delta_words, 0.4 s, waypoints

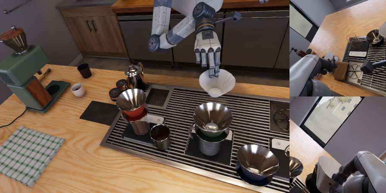R 140 434 507, -6 88 -47, -11 -47 -88, 0, tips 15 38 124, 24 50 126, 7 53 126, -10 42 58, -22 41 52. L 297 284 699, 0 100 0, -38 0 92, 96, tips 15 12 123, 21 -106 124, 4 -106 125, -13 -107 122, -28 -104 102. Camera 702, -14 69 71, 98 20 0

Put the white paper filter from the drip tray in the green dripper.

R left 18 up 8 near 86 cw 11t501507498i499497498m500497499r500500500l501499500 L right 0 tipaway 0
